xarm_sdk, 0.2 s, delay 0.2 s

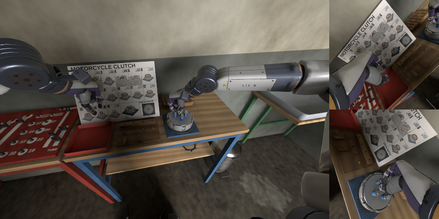R 535 -140 937, 0 0 -100, 79 62 0, 9, tips 15 30 125, 15 64 125, 7 43 74, -9 40 66, -21 40 59. L 497 177 1033, 0 0 -100, -97 26 0, 11, tips 15 -28 124, 15 -66 126, 7 -43 74, -10 -40 66, -22 -39 59. Base. Camera 133 -14 1308, 75 -13 -65, -18 -98 0
right.set_servo_cartesian([535.2, -140.4, 937.4, -179.9, -0.3, 128.1])
right.set_gripper_position(79)
right.move_thumb(15.0, 29.7, 124.6)
right.move_index(15.3, 64.0, 125.4)
right.move_middle(6.7, 43.2, 73.9)
right.move_ring(-9.4, 40.2, 65.6)
right.move_little(-21.0, 39.5, 59.4)
left.set_servo_cartesian([497.2, 176.8, 1032.7, -179.9, 0.1, -105.0])
left.set_gripper_position(100)
left.move_thumb(15.0, -28.3, 124.2)
left.move_index(15.4, -65.8, 125.7)
left.move_middle(6.7, -43.4, 73.9)
left.move_ring(-9.7, -40.4, 65.9)
left.move_little(-21.6, -38.9, 59.5)
base.move(0.0, 0.0, 0.0)

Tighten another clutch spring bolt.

right.set_servo_cartesian([535.8, -140.6, 937.2, -179.9, -0.6, 128.1])
right.set_gripper_position(7)
right.move_thumb(15.0, 35.7, 124.6)
right.move_index(15.3, 59.0, 125.3)
right.move_middle(6.7, 43.3, 74.1)
right.move_ring(-9.4, 40.3, 65.1)
right.move_little(-20.8, 39.5, 59.6)
left.set_servo_cartesian([497.3, 176.6, 1032.7, -179.9, 0.1, -105.1])
left.set_gripper_position(102)
left.move_thumb(15.0, -28.4, 124.2)
left.move_index(15.3, -65.6, 125.7)
left.move_middle(6.6, -43.5, 74.0)
left.move_ring(-9.7, -40.4, 66.0)
left.move_little(-20.7, -38.9, 59.6)
base.move(0.1, 0.0, 0.0)
